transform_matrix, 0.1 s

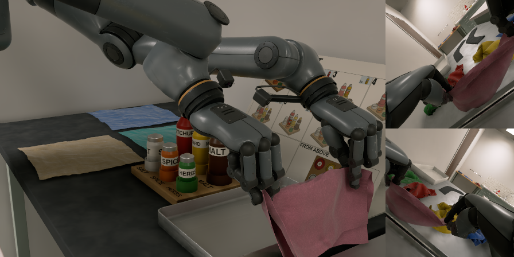R 669 -70 137, 24 -2 -97, 82 -53 21, 0, tips 13 45 120, 24 52 123, 6 45 63, -14 43 56. L 795 78 120, 26 -6 -96, -74 63 -23, 0, tips 10 -43 123, 24 -48 124, 6 -45 63, -14 -43 56. Base. Camera 750 -622 390, -29 91 -28, 95 31 1
right matrix: 0.519 0.821 0.236 0.669 0.848 -0.530 -0.019 -0.070 0.110 0.210 -0.972 0.137; gripper: 0.000; thumb: 0.013 0.045 0.120; index: 0.024 0.052 0.123; middle: 0.006 0.045 0.063; ring: -0.014 0.043 0.056
left matrix: -0.622 -0.739 0.258 0.795 -0.773 0.632 -0.055 0.078 -0.122 -0.234 -0.964 0.120; gripper: 0.000; thumb: 0.010 -0.043 0.123; index: 0.024 -0.048 0.124; middle: 0.006 -0.045 0.063; ring: -0.014 -0.043 0.056
base: 0.000 0.000 0.000

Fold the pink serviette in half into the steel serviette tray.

right matrix: 0.521 0.825 0.220 0.660 0.847 -0.532 -0.011 -0.063 0.108 0.192 -0.975 0.128; thumb: 0.020 0.062 0.113; index: 0.023 0.034 0.113; ring: -0.013 0.042 0.057
left matrix: -0.625 -0.742 0.243 0.786 -0.772 0.634 -0.047 0.086 -0.119 -0.217 -0.969 0.111; thumb: 0.019 -0.062 0.116; index: 0.022 -0.030 0.115; middle: 0.006 -0.045 0.064; ring: -0.013 -0.042 0.056
